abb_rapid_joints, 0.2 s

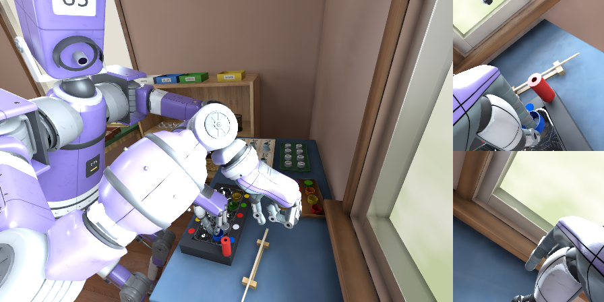R joints 100 34 -55 100 43 -91 50, 616 -124 182, 0 0 -100, 100 0 0, 22, tips 15 21 124, 16 73 126, 6 43 74, -10 40 66. L joints 107 14 -95 114 36 -93 97, 457 -69 59, 0 0 -100, -100 6 0, 0, tips 16 -39 124, 17 -53 126, 6 -44 68, -10 -41 60. Torso joints 337. Base. Camera 620 -419 492, -26 85 -46, 96 25 -8
T_ROB_R: MoveAbsJ [99.8,33.8,-55.4,99.5,43.1,-90.6,50.2], vmax, fine, tool0;
T_ROB_R: g_MoveTo 22.4;
T_ROB_R: Set_thumb [15.0,20.9,124.4];
T_ROB_R: Set_index [15.5,73.1,125.7];
T_ROB_R: Set_middle [6.1,43.5,74.0];
T_ROB_R: Set_ring [-9.8,40.0,65.5];
T_ROB_L: MoveAbsJ [106.5,14.2,-95.0,113.5,35.5,-92.5,96.7], vmax, fine, tool0;
T_ROB_L: g_MoveTo 0.0;
T_ROB_L: Set_thumb [15.6,-39.3,124.2];
T_ROB_L: Set_index [17.0,-52.7,125.5];
T_ROB_L: Set_middle [6.1,-44.4,67.6];
T_ROB_L: Set_ring [-9.9,-41.3,60.3];
Set_torso [336.5];
Set_base [0.0,0.0,0.0];

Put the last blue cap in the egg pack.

T_ROB_R: MoveAbsJ [99.8,33.8,-55.3,99.6,43.1,-90.6,50.3], vmax, fine, tool0;
T_ROB_R: g_MoveTo 22.6;
T_ROB_R: Set_thumb [15.1,21.0,124.4];
T_ROB_R: Set_index [15.4,72.9,125.6];
T_ROB_R: Set_middle [5.8,43.7,73.3];
T_ROB_R: Set_ring [-9.8,40.0,65.6];
T_ROB_L: MoveAbsJ [104.9,14.4,-96.3,112.5,33.4,-91.1,96.8], vmax, fine, tool0;
T_ROB_L: Set_thumb [16.8,-43.2,123.2];
T_ROB_L: Set_index [17.5,-48.9,124.3];
T_ROB_L: Set_middle [6.1,-44.4,67.7];
